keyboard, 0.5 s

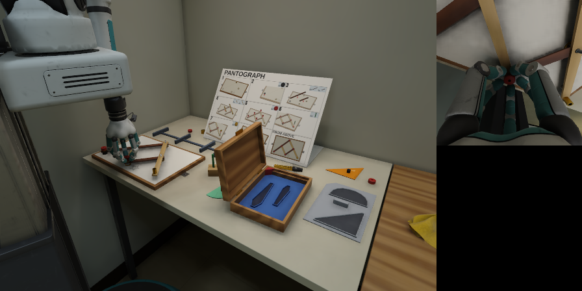R -354 434 836, 0 100 0, 41 0 -91, 27, tips 0 -22 146, 19 -10 146, 15 16 146, -10 19 147, -20 -4 146. Base. Camera 1266, -1 43 90, 100 2 0

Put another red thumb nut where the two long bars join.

> d1 r11 z6 thumb 0 -3 1 index 2 3 0 middle -1 3 0 ring -4 -1 0 little -1 -2 0
